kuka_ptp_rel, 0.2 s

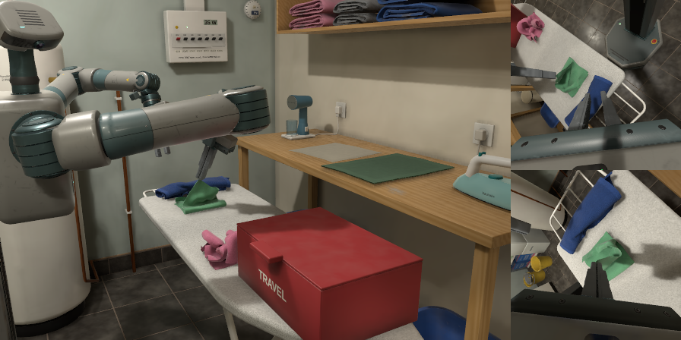R joints 99 18 -96 97 -63 69 36, 523 72 984, -24 34 -91, 56 -71 -42, 1. L joints 124 70 -115 127 -63 67 -83, 455 262 1031, 3 -43 -90, -70 63 -33, 25. Torso joints 664. Base. Camera 38 -1261 1369, 44 86 -25, 89 -46 -2

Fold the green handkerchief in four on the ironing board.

R: PTP_REL {A1 1.42, A2 -1.93, A3 -1.01, A4 0.45, A5 -1.30, A6 0.45, A7 2.27}
R: GRIP(0.0)
L: PTP_REL {A1 0.40, A2 2.50, A3 0.02, A4 -1.64, A5 2.45, A6 1.43, A7 2.58}
